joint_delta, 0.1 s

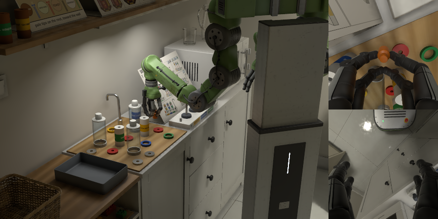R joints -13 -50 91 78 106 163 29, 367 -130 971, 0 0 -100, 0 100 0, 126, tips 18 -74 147, 18 74 147, -18 74 147, -18 -74 147. L joints 36 -6 33 89 111 158 97, 393 422 879, 1 0 -100, -93 -37 -1, 17, tips 19 17 145, 18 -16 146, -18 -4 146, -18 5 145. Torso joints 738. Base. Camera -1629 916 1749, 89 -25 -38, -27 -96 -1

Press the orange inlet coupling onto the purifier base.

R500499500501500500500500 L502412703403433572416485t500473486i500538477m500536472r500465474 B500500500
